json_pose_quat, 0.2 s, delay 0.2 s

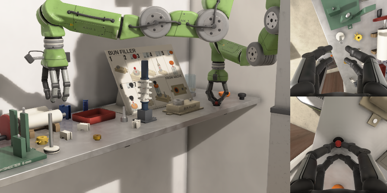R 399 -366 20, 0 0 -100, 93 36 0, 12, tips 18 -14 146, 18 14 146, -18 6 146, -18 -6 146. L 467 544 182, 0 0 -100, 93 -38 0, 32, tips 18 24 146, 18 -24 147, -18 -24 147, -18 24 147. Base. Camera -594 1458 466, 60 -77 -20, -79 -61 0
{"right": {"position": [0.399, -0.366, 0.020], "rotation": [0.001, -0.567, -0.824, 0.000], "gripper": 0.012, "thumb": [0.018, -0.014, 0.146], "index": [0.018, 0.014, 0.146], "middle": [-0.018, 0.006, 0.146], "ring": [-0.018, -0.006, 0.146]}, "left": {"position": [0.467, 0.544, 0.182], "rotation": [0.002, 0.830, 0.558, -0.001], "gripper": 0.032, "thumb": [0.018, 0.024, 0.146], "index": [0.018, -0.024, 0.147], "middle": [-0.018, -0.024, 0.147], "ring": [-0.018, 0.024, 0.147]}, "base": [0.000, 0.000, 0.000]}

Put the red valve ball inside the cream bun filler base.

{"right": {"position": [0.399, -0.365, 0.039], "gripper": 0.000, "thumb": [0.018, -0.006, 0.143], "index": [0.018, 0.002, 0.142], "middle": [-0.018, -0.005, 0.141], "ring": [-0.018, 0.005, 0.141]}, "left": {"index": [0.018, -0.024, 0.146], "middle": [-0.018, -0.024, 0.146], "ring": [-0.018, 0.024, 0.146]}}
